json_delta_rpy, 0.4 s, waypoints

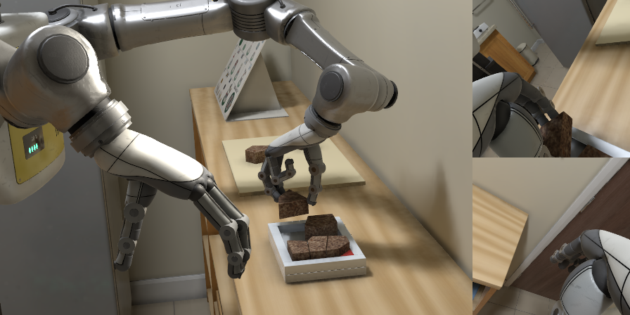R 473 -482 1089, 0 0 -100, 100 0 0, 104, tips 9 -10 133, 25 112 135, 7 113 135, -11 113 131. L 551 91 946, -1 0 -100, 93 -37 -1, 48, tips 13 -16 134, 26 -81 135, 7 -81 135, -11 -47 60. Base. Camera 654 -1204 1427, -15 94 -30, 99 14 -6

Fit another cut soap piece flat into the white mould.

{"right": {"position": {"x": -0.1, "y": 0.2, "z": 0.0}, "rotation": {"roll": 0.0, "pitch": -0.1, "yaw": 0.0}}, "left": {"position": {"x": 68.2, "y": -43.7, "z": -5.1}, "rotation": {"roll": 0.3, "pitch": -0.8, "yaw": -20.8}, "grip": 0.32, "thumb": {"thumb_x": 0.0, "thumb_y": -18.9, "thumb_z": -3.0}, "index": {"index_x": -1.5, "index_y": 8.5, "index_z": -1.7}, "middle": {"middle_x": 0.2, "middle_y": 9.6, "middle_z": -3.2}, "ring": {"ring_x": 0.0, "ring_y": -0.1, "ring_z": 0.0}}, "base": {"forward": -0.1, "left": 0.1, "turn_left": 0.0}}
